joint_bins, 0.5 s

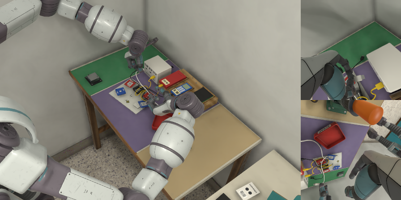R joints 46 28 -30 88 -82 88 -21, 678 -27 211, 22 97 -6, -65 10 -75, 12, tips 21 35 153, 23 81 155, 9 54 93. L joints 99 33 -116 80 -101 80 -34, 761 241 100, 5 -27 -96, 8 -96 27, 0, tips 26 -49 134, 31 -65 136, 9 -56 79. Torso joints 552. Base. Camera 87 -815 1234, 40 55 -74, 82 -58 1

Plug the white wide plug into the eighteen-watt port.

128 128 128 128 128 128 128 26 128 128 128 128 128 128 128 128 128 109 120 134 98 133 112 128 0 128 128 128 128 128 128 128 128 128 128 128 128 128
